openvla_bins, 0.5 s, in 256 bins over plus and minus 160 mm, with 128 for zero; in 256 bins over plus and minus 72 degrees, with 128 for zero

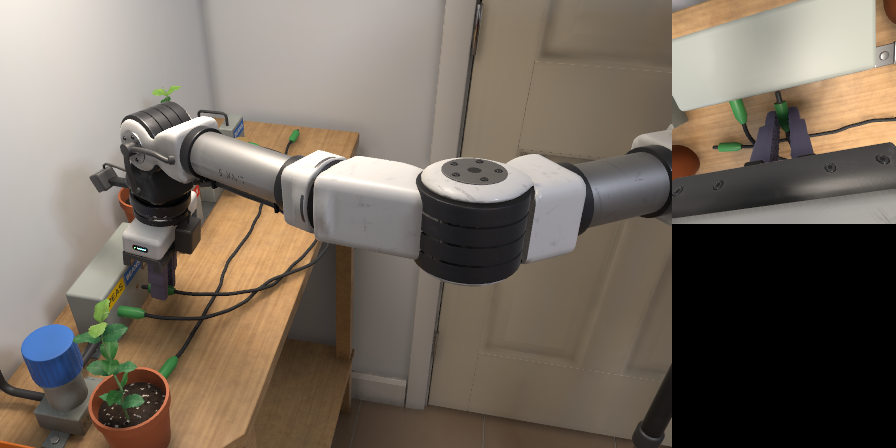R -225 79 850, -14 78 61, 22 -58 79, 13. Camera 626, 0 -80 -60

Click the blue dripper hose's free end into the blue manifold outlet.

119 127 129 128 128 128 0
